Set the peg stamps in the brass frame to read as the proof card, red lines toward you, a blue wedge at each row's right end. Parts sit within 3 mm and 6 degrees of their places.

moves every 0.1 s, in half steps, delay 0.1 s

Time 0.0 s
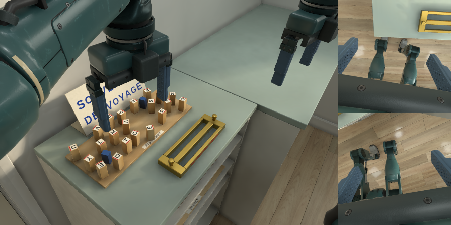C541 R564569362500600501574500568110e638527374 L487572330500600499574501567110e469528259

hold
B501500505
B504501516
B509503532
B513505547
B516506560
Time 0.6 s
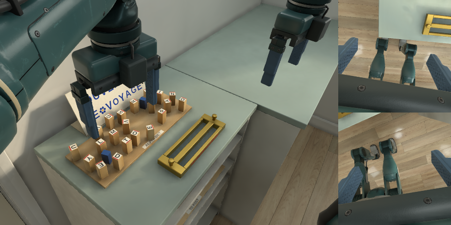C541 R556569362499600501569500572110e632527378 L480572325500600499569501572110e467528255

B517506567
B518507572
B518507570
B517506566
B515505558
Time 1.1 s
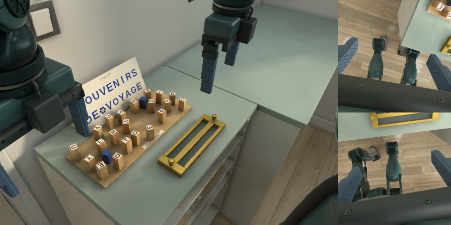C541 R522569356500600501549499587110e593527389 L458572301500600499549501587110e463528230

B511504545
B508503531
B504501515
hold
hold
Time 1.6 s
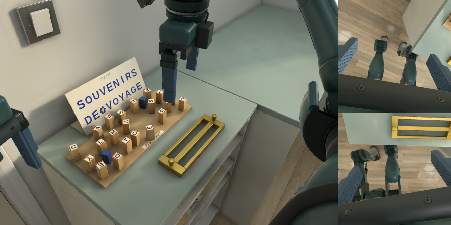C541 R506569350500600501538499593110e568527392 L449572288500600499538501592110e464528215

hold
hold
hold
hold
R492512510498502499460
R480526520498504499460
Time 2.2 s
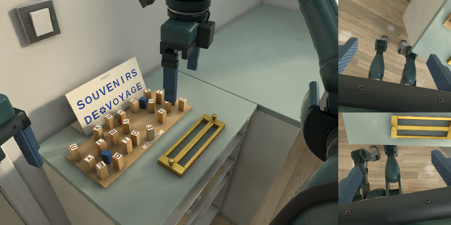C541 R506569350499600501538500592110e568527392 L450572288500600499538501592110e464528216

R462548539499506497460
R448566553501510498460
R441576561500510500460
R440578563499510502460e473526505
R441576561501512503460e470522501
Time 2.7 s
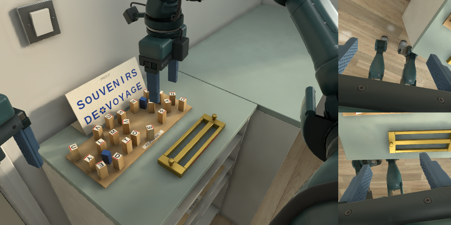C541 R496583360501600500544500590071e564533394 L450572288500600499538501592110e464528216

R441576561502512501463e462522499
R441574561502510501500e458526497
R438576562502510501500e455526494
R438574562501512503500
R441574561501512503500
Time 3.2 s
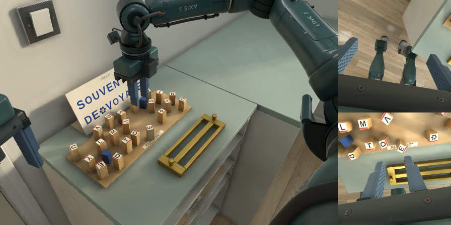C541 R480603377501600500553500585026e553539394 L450572288500600499538501592110e464528216

R442572559501510503500
R446566554502508501500
R459550542502508501500
R473530526
R485514511
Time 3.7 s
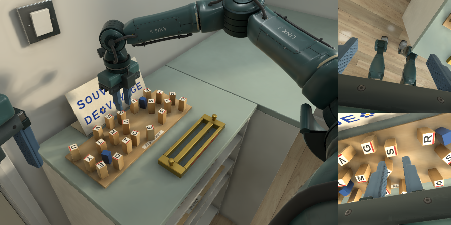C541 R466621391501600500560499580025e540549390 L450572288500600499538501592110e464528216

hold
hold
hold
R496504499
R493510495
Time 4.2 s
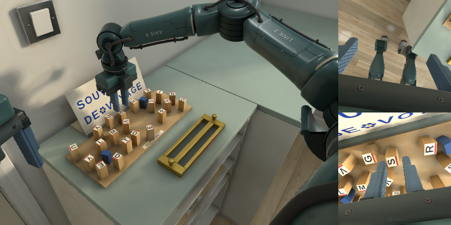C541 R464622393500600500560500580025e538550389 L450572288500600499538501592110e464528216

R494514493
R497514497
R500520500
R499526502
R500524500
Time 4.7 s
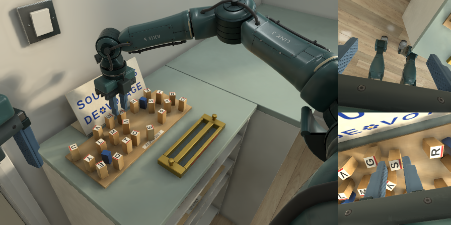C541 R463626392500600500560500580025e537552389 L450572288500600499538501592110e464528216

R500516500
hold
R500504500
hold
R500500500
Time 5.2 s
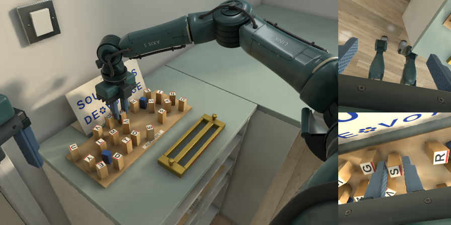C541 R463630392500600500560500580025e536554389 L450572288500600499538501592110e464528216

hold
hold
hold
R502498501
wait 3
R500500500500502500490
hold
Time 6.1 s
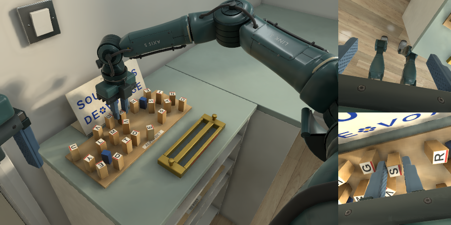C541 R463630392500600500560500580025e537554389 L450572288500600499538501592110e464528216

hold
hold
R500488500
R500466500498498499495
R500448500498506499500
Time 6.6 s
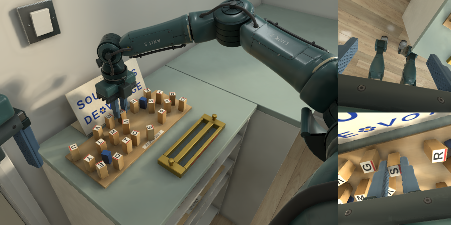C541 R463628392500600500561500579019e537553389 L450572288500600499538501592110e464528216

R500440500500518500500e507466498
R507448494500536500500
R517464483500556500500
R538482467500570500500
R561490450501574498500
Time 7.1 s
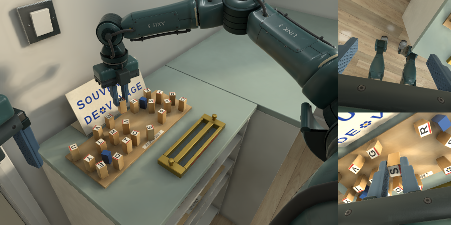C541 R466616390500600500583500556019e540546390 L450572288500600499538501592110e464528216

R579494438501576498500e564472522
R583498433500576500500e565476520
R583500431498576499500e563498521
R585500431499578497500e559508520
R581502436499576497500
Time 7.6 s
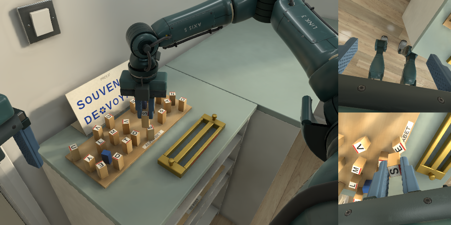C541 R487614373499600500599501490019e556541395 L450572288500600499538501592110e464528216

R577506437500572500500
R565512445500560500500
R546514464501542498500
R527512480499524497500
R509508493498510499500
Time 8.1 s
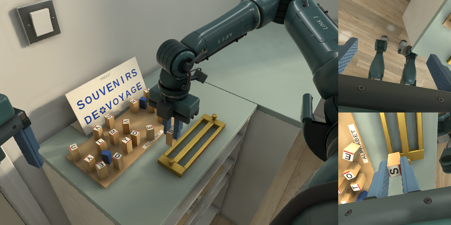C541 R504617360500600500581501441019e567543398 L450572288500600499538501592110e464528216

hold
R500500500
hold
R500504500
R497512501
R497524503
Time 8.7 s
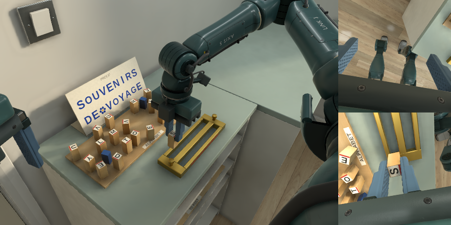C541 R504618359500600500579500439019e567544398 L450572288500600499538501592110e464528216

R497536501
R500544500
R500542500502500501500e489528502
R498534499e490530503
R497526497
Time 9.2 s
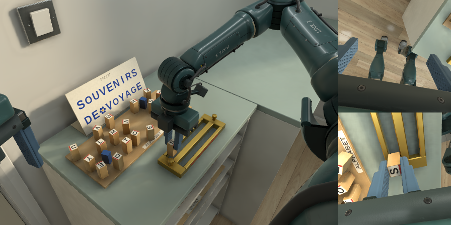C541 R504627359500600500580500440019e565548399 L450572288500600499538501592110e464528216

R497520497
R498514499
hold
R499502502
hold
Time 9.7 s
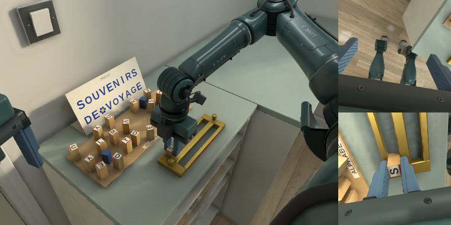C541 R503631359500600500580500440019e563551399 L450572288500600499538501592110e464528216

hold
R498502499500500500510
R498502499501500498509
R500500500
hold
R500486500
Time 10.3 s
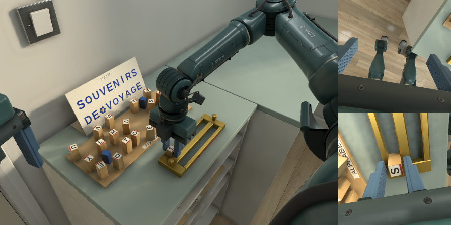C541 R503632359501600500580500439028e562551399 L450572288500600499538501592110e464528216

R500466500
R502458507499492502500
R504466523500476500500
R508480548500454500500
R513490575498428499500
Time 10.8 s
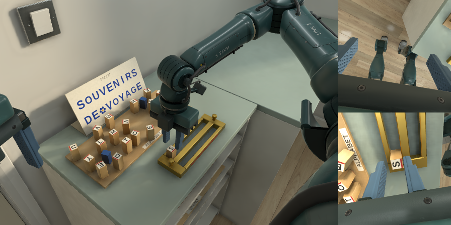C541 R504624361500600500584500446028e566549399 L450572288500600499538501592110e464528216

R514496593498410499500
R515498597499404502500e554512503
R516500600499402502500e549510501
R517502598500402500500e540510500
R518502601500400500500
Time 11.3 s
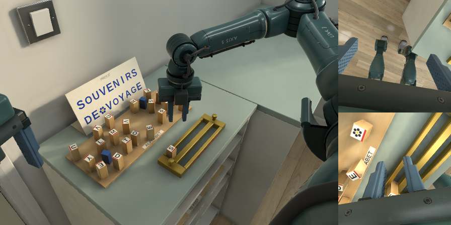C541 R507623385499600500598501520028e580553400 L450572288500600499538501592110e464528216

R517502598500402500500
R514500584500416500500
R509500561502438501500
R505500538502462501500
R503500516502484501500
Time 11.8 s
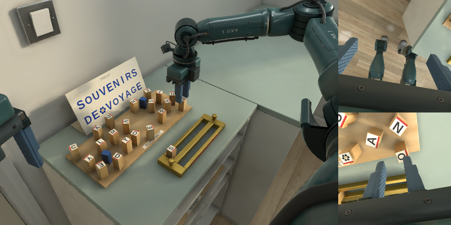C541 R511623408500600499556501583028e586555400 L450572288500600499538501592110e464528216

R500500504500494500500
hold
hold
R499504502
R498508506
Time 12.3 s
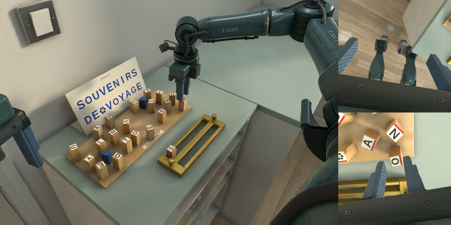C541 R511623410500600500549500587028e586555400 L450572288500600499538501592110e464528216

R498510506
R499510502
R500518500
R500524500
R500524500
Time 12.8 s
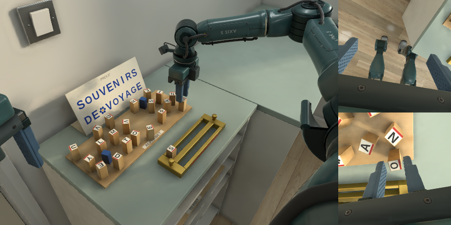C541 R511626411500600500549500587028e585556400 L450572288500600499538501592110e464528216

R500516500
R500508500
hold
hold
hold
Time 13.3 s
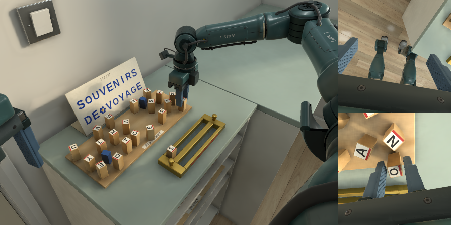C541 R511630411500600500549500587028e584557400 L450572288500600499538501592110e464528216

R500500500500500500487
hold
hold
hold
R500486500
R500464500
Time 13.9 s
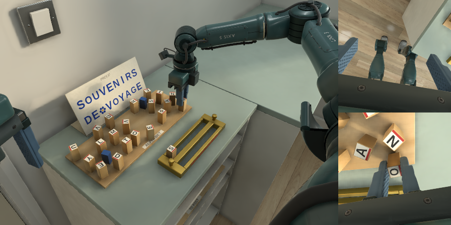C541 R511630411500600500549500587019e584557400 L450572288500600499538501592110e464528216

R500448500500508500500
R500442500500522500500e507486498
R497450490501546498500e503486499
R496466471501576498500e503490499
R494482442501592498500e503492499
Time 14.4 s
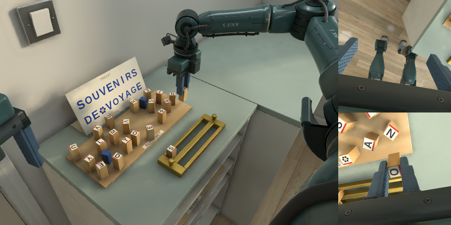C541 R511617410500600500564500577019e586554400 L450572288500600499538501592110e464528216

R492490412501598498500e494492500
R491494392501596498500e489488500
R489498385500596500500
R489502387500594500500
R488504389500592500500
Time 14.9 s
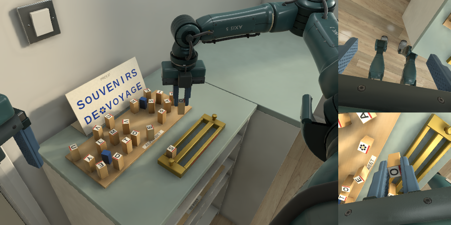C541 R509615387500600501600500502019e583552400 L450572288500600499538501592110e464528216

R492508397500586500500
R494512423498564499500
R494514453498540499500e471488498
R497510480500520500500
hold
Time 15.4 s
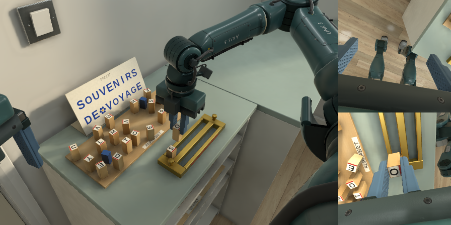C541 R507617364501600500581499442019e572548400 L450572288500600499538501592110e464528216

hold
hold
hold
R502508501
R501518503
R501532503
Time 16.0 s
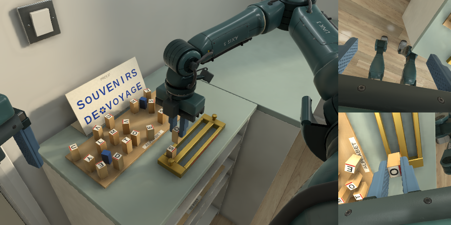C541 R507618364500600500580500439019e572548400 L450572288500600499538501592110e464528216

R499542502
R498542499
R497538497499498502500
R497530497
R497524497
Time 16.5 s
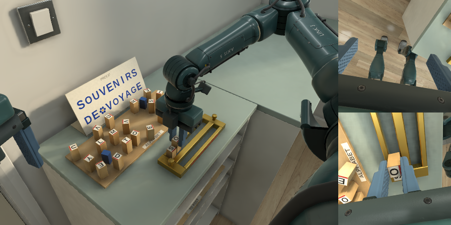C541 R507628364500600500580500440019e570551400 L450572288500600499538501592110e464528216

R497516497
R498510499
hold
hold
hold
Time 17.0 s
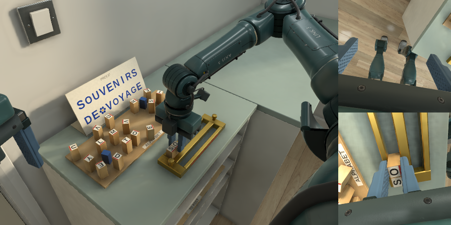C541 R506632363500600500580500440019e568552400 L450572288500600499538501592110e464528216

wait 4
R498502499500500500510
R498502499500500500509
hold
R500500500
R500486500
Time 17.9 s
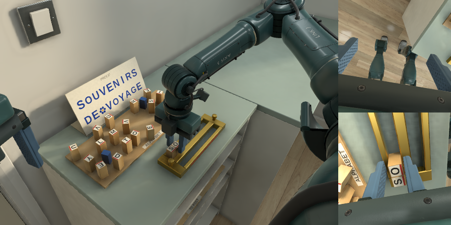C541 R506632363500600500580500440028e568552400 L450572288500600499538501592110e464528216

R500464500e509484499
R492456499500508500500e501476496
R475464497500520500500e481478493
R446478495501544498500e450484490
R414488491501570498500e416482479
